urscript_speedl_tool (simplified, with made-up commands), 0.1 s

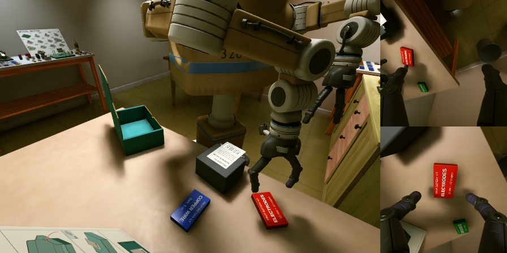R 219 371 301, 4 99 -16, 99 -1 15, 78, tips 0 -47 146, 0 47 147. L 403 264 458, -13 96 -24, 92 21 34, 126, tips 0 75 146, 0 -74 147. Base. Camera 465, 1 54 84, 100 -2 0

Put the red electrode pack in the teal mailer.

right: speedl(in_tool([0.003, 0.001, -0.002, 0.00, 0.00, 0.00]), a=5)
right: rq_move(98)
right: set_thumb([0.000, 0.000, 0.000])
right: set_index([0.000, 0.000, 0.000])
left: speedl(in_tool([0.004, 0.001, -0.002, 0.00, 0.00, 0.00]), a=5)
left: rq_move(0)
left: set_thumb([0.000, 0.000, 0.000])
left: set_index([0.000, 0.000, 0.000])
set_base([0.000, 0.000, 0.00])
